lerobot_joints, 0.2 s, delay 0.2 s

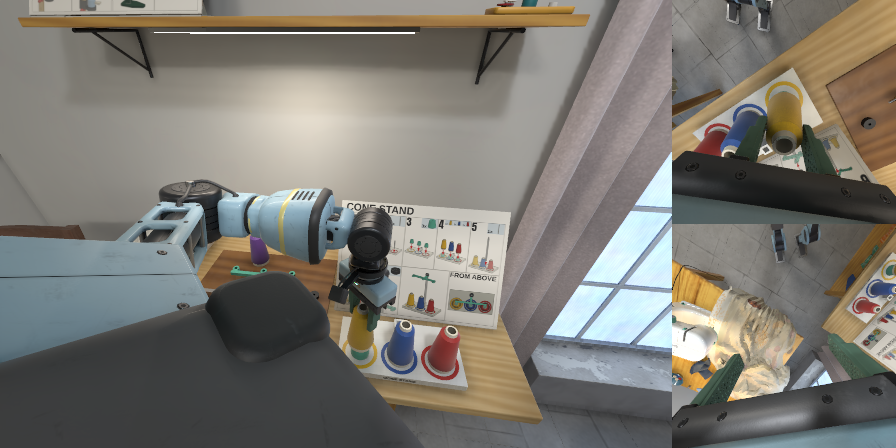R joints 127 33 -74 96 -65 115 -108, 402 -159 497, 0 0 -100, 0 100 0, 110. L joints 74 69 -71 121 78 -88 50, 371 335 149, -1 -1 -100, 1 100 -1, 43. Torso joints 494. Base. Head 53 34. Camera 99 70 636, 50 66 -56, 80 -61 0
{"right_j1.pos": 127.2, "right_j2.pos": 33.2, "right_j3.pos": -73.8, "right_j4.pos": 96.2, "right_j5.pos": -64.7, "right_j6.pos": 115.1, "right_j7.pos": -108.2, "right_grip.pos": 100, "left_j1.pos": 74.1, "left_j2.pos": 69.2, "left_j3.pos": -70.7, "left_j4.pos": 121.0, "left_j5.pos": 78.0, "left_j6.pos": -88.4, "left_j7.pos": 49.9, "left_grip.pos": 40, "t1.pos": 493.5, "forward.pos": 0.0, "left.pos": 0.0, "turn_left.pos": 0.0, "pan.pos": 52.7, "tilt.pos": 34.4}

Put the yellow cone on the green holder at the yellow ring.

{"right_j1.pos": 127.2, "right_j2.pos": 33.2, "right_j3.pos": -73.7, "right_j4.pos": 96.2, "right_j5.pos": -64.7, "right_j6.pos": 115.2, "right_j7.pos": -108.2, "right_grip.pos": 100, "left_j1.pos": 70.2, "left_j2.pos": 68.2, "left_j3.pos": -72.6, "left_j4.pos": 118.8, "left_j5.pos": 73.8, "left_j6.pos": -84.1, "left_j7.pos": 49.3, "left_grip.pos": 33, "t1.pos": 493.5, "forward.pos": 0.0, "left.pos": 0.1, "turn_left.pos": 0.0, "pan.pos": 52.6, "tilt.pos": 34.4}
